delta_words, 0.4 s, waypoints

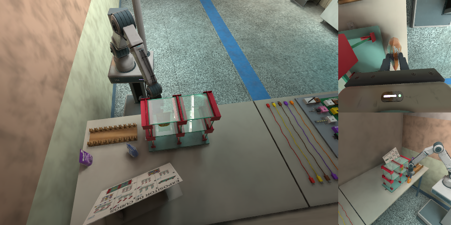R -87 873 552, 0 100 0, -9 0 100, 23. Base. Camera 1825, -1 85 53, 100 1 0

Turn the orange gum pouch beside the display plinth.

R down 3 cw 28 close 3 B500500500
